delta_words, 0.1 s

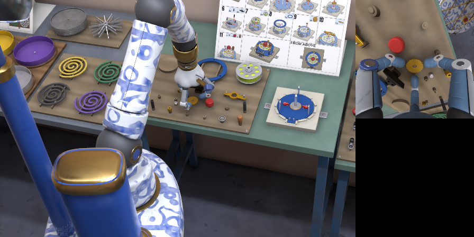R -88 1302 1353, 1 100 1, -99 1 -15, 43, tips 0 -30 133, 25 15 132, -26 15 133. Base. Camera 1317, -7 71 70, 99 10 0

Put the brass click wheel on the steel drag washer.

R down 4 tipaway 0 close 7t500504500i497498500m503497500 B500500500
